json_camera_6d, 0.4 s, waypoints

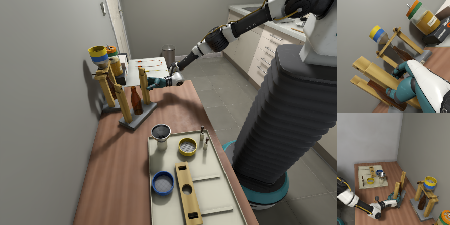R -133 -140 851, -50 58 -64, -86 -35 36, 26, tips 17 25 124, 23 66 126, 6 66 125, -10 43 56, -22 42 51. Base. Camera 619, -3 -72 -69
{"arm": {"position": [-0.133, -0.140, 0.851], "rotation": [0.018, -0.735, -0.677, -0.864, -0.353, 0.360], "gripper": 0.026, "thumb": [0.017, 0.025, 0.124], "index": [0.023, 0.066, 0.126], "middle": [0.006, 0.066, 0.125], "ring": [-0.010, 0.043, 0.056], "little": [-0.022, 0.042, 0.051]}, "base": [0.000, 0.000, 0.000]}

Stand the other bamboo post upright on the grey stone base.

{"arm": {"position": [-0.133, -0.141, 0.850], "rotation": [0.025, -0.734, -0.678, -0.864, -0.357, 0.355], "gripper": 0.030, "thumb": [0.017, 0.022, 0.124], "index": [0.023, 0.069, 0.126], "middle": [0.006, 0.069, 0.125], "ring": [-0.011, 0.042, 0.056], "little": [-0.021, 0.042, 0.051]}, "base": [0.000, 0.000, 0.000]}
